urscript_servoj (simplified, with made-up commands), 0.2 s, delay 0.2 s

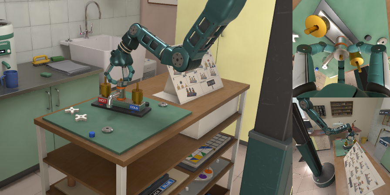R joints 3 27 82 23 -77 144, 581 15 120, 0 0 -100, -83 -56 0, 37, tips 0 -27 136, 24 14 136, -23 13 136. Torso joints 833. Base. Camera -417 900 568, 65 -68 -35, -71 -70 4
servoj([0.0537, 0.4677, 1.4376, 0.4085, -1.3368, 2.5162])
rq_move(191)
set_thumb([0.000, -0.027, 0.136])
set_index([0.024, 0.014, 0.136])
set_middle([-0.023, 0.013, 0.136])
set_torso([0.833])
set_base([0.000, 0.000, 0.0000])

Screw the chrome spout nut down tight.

servoj([0.1093, 0.6469, 1.1131, 0.7030, -1.7170, 1.6882])
rq_move(182)
set_thumb([0.000, -0.030, 0.136])
set_index([0.025, 0.015, 0.136])
set_middle([-0.025, 0.014, 0.136])
set_base([0.000, 0.000, 0.0004])
